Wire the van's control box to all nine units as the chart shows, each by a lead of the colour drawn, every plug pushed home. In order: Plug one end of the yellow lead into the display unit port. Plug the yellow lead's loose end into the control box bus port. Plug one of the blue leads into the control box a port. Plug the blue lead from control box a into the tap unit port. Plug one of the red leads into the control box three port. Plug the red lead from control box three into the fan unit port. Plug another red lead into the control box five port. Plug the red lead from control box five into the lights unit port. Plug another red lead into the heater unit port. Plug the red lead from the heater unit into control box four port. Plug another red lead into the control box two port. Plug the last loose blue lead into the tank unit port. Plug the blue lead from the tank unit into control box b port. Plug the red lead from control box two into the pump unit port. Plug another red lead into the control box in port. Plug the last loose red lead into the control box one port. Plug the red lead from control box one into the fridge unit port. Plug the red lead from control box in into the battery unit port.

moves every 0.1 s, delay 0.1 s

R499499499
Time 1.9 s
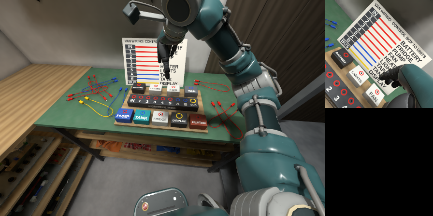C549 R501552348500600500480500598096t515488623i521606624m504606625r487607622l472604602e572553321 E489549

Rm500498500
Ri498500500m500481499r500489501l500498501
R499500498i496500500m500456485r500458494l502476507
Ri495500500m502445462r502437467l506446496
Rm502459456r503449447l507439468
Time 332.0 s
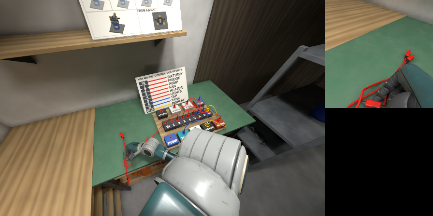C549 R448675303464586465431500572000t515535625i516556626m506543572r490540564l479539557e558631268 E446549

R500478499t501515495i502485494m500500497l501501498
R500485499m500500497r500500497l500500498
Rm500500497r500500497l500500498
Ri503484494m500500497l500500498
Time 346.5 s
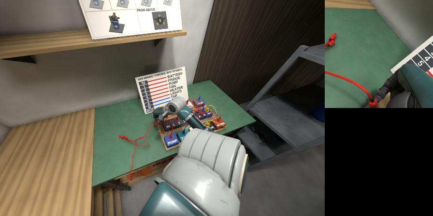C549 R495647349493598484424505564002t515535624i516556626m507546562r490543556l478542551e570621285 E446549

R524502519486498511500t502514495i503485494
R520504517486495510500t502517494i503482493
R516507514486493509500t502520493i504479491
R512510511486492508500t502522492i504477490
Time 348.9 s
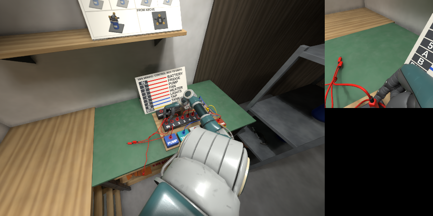C549 R508655360474577442409502542002t515534624i516556626m507546562r490543556l478542551e566617302 E446549

hold
hold
hold
hold
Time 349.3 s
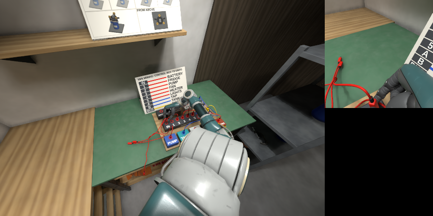C549 R508655360474577442409502542002t515534624i516556626m507546562r490543556l478542551e566617302 E446549

hold
hold
hold
hold
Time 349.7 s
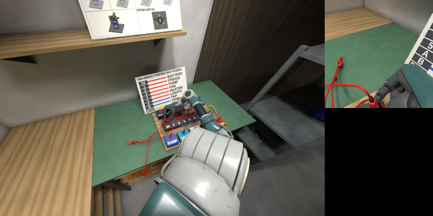C549 R508655360474577442409502542002t515534624i516556626m507546562r490543556l478542551e566617302 E446549

hold
hold
hold
hold
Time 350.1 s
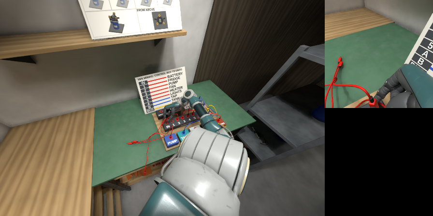C549 R508655360474577442409502542002t515534624i516556626m507546562r490543556l478542551e566617302 E446549

hold
hold
hold
hold
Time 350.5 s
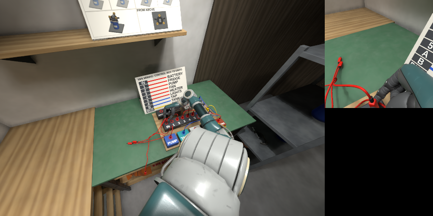C549 R508655360474577442409502542002t515534624i516556626m507546562r490543556l478542551e566617302 E446549

hold
hold
hold
hold
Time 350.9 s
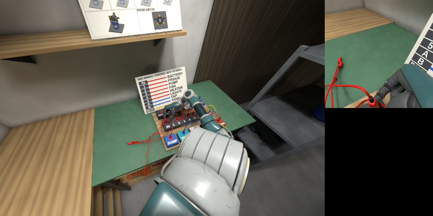C549 R508655360474577442409502542002t515534624i516556626m507546562r490543556l478542551e566617302 E446549

hold
hold
hold
hold
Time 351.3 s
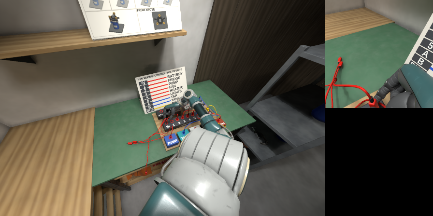C549 R508655360474577442409502542002t515534624i516556626m507546562r490543556l478542551e566617302 E446549

hold
hold
R500500500496500503500
R500501501492500507500
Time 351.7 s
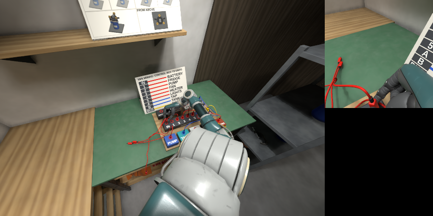C549 R508655360474577442409502542002t515534624i516556626m507546562r490543556l478542551e566617302 E446549

R500505501490500508500
R500508501491500508500
R500506500495500505500
R500503499
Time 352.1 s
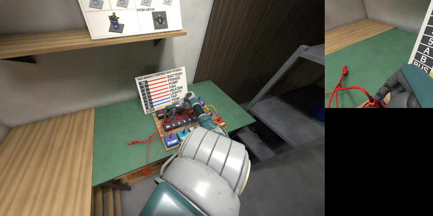C549 R508657360466565432410497543002t515534624i516556626m507546562r490543556l478542551e562618305 E446549

R500503498
R500504498
Rt501514496i503486495
R500501499
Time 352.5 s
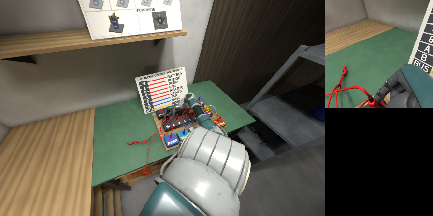C549 R508659360466564432410497542002t516534624i516556626m507546562r490543556l478542551e561618306 E446549

Rt501515495i503484494
hold
Rt501518494i502481492
Rt501520493i502479491
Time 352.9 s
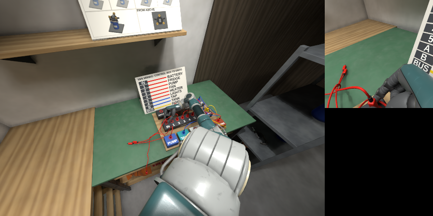C549 R508659360466565432410497542001t516535624i517556626m507546562r490543556l478542551e561618306 E446549

Rt501523491i503476489
R500501499499500502500t502525490i503474488
R500502499499500504500t502527488i502473486
R500504499t503527489
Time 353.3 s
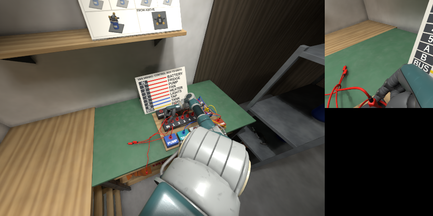C549 R508659360464563431410495542001t516535624i516556626m507546562r490543556l478542551e560618306 E446549

R501504499i505473487
R500505498t502526489
R500505498
R500506498
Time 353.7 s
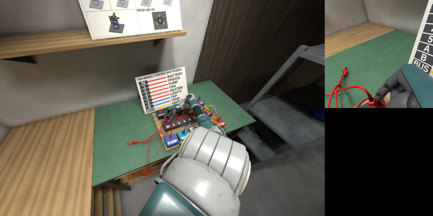C549 R508660361463563431410494542001t517535624i517556626m507546562r490543556l478542551e560619307 E446549

R500506498
R500507497
R500508497
hold
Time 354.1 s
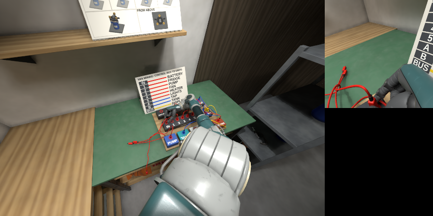C549 R508661361463563431410494543000t517535624i517556626m507546562r490543556l478542551e559619307 E446549

hold
hold
R499501497t501525490i504474488m500499501
R499499497t499517494i502483493m500498503r500498502l500499501
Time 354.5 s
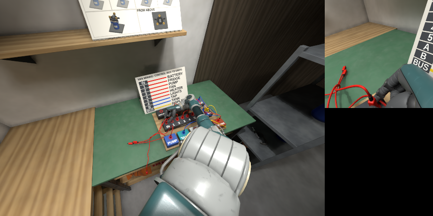C549 R508661361463563431410494542000t517535624i517556626m507546562r490543556l478542551e559619307 E446549

R500499497t499502499i500499498m500498507r500496504l501498506
R500498499t499493500i499510499m500498508r500499506l500499506
R503492504t499491500i499511499m499500508r500499505l500499504
R506483510t499491500i499511500l500500502
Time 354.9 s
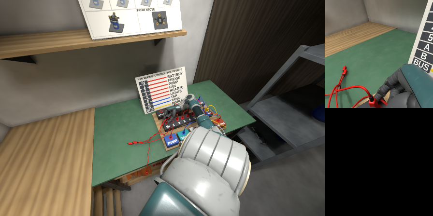C549 R508660360464563431410494542005t516532624i516560625m507543570r490541561l478540556e560619306 E446549

R507468513500502500500t499496500i499505500m500500502r500500502l500500502
R506455513501505500500i500500501m500500502r500500502
R505458507501510499500t500501500i500498500m500500501l501500501
R502466502501516498500r500500502
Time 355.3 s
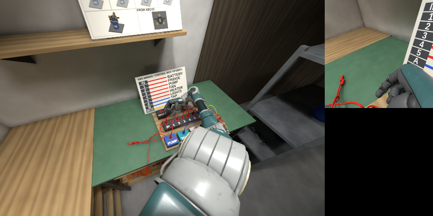C549 R511645367460564434412494547015t515526624i515568626m506543574r490541564l478540558e562615308 E446549

R498471498501519498500r500500502l501499501
R494472497501519498500
R487475496501518498500
R478479495501518498500
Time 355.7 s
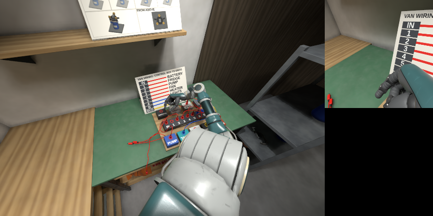C549 R509633367446566448428496569013t515527624i515566625m506543574r490540566l479539559e568617299 E446549

R467487490500519498500
R458495484500519498500
R453502478500519498500
R453506473500519498500e481520467
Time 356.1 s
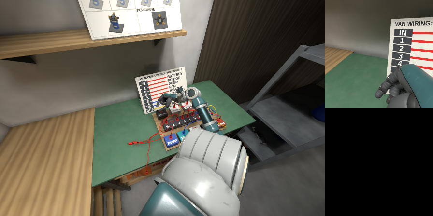C549 R493629363436569465450498587013t515527624i515566625m506543574r490540566l479539559e567622289 E446549

R456508469501519498500e475521463
R459508467501519498500e468521460
R462508466500519498500e470517461
R464509464499519498500e479510465
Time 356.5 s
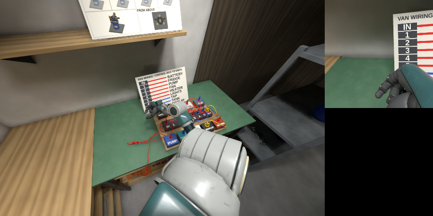C549 R474632351431571484477499597013t515527624i515566625m506543574r490540566l479539559e557631273 E446549

R466510461499516497500e486505468
R467512459500513497500e488502471
R471521462501508497500e498498479
R477532467500503496500e510495491
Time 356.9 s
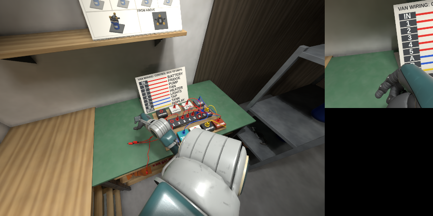C549 R459637334432573499499500600013t515527624i515566625m506543574r490540566l479539559e549634259 E446549

R485543477500501496500e519493504
R492551487500500497500e523493513
R497554493e521494519
R499552496500500499500e513496514
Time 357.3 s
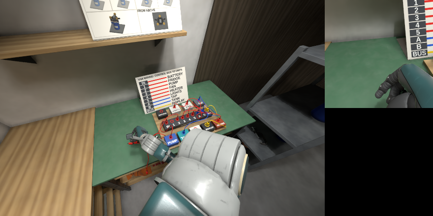C549 R454657326436576500500500600013t515527624i515566625m506543574r490540566l479539559e555632258 E446549

R500539498e504498506
R499523499e502499505
R499510499
R500503500
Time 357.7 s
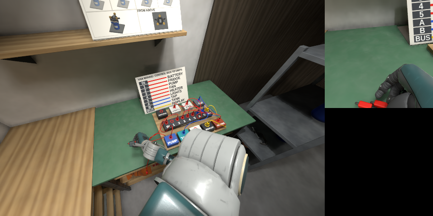C549 R453672325436577500500500600013t515527624i515566625m506543574r490540566l479539559e558631262 E446549

hold
hold
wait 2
R494503500
R489508500
